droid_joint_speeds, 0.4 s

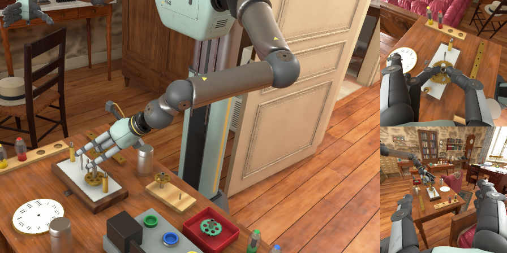R joints 5 59 12 91 -65 46 122, 536 -346 358, 41 91 -7, 91 -40 8, 126, tips 0 -75 145, 23 74 147, 0 74 147, -23 74 147. L joints 56 59 -69 91 -45 15 138, 603 215 160, 29 -68 -67, -93 -37 -2, 7, tips 0 13 145, 23 -87 141, 0 -12 146, -23 -78 145. Torso joints 817. Base. Camera 1090 978 791, -64 -57 -52, -71 70 10

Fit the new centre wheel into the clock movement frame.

[-0.01, 0.00, 0.01, 0.01, 0.00, 0.00, 0.00, 0.00, 0.000, 0.000, 0.000, 0.000, 0.000, 0.000, 0.000, 0.000, 0.000, 0.000, 0.000, 0.000, 0.13, -0.25, -0.01, -0.20, -0.14, 0.00, -0.06, 1.00, 0.000, 0.000, 0.000, 0.000, 0.000, 0.000, 0.000, 0.000, 0.000, 0.000, 0.000, 0.000, -0.001, 0.000, 0.000, 0.000]
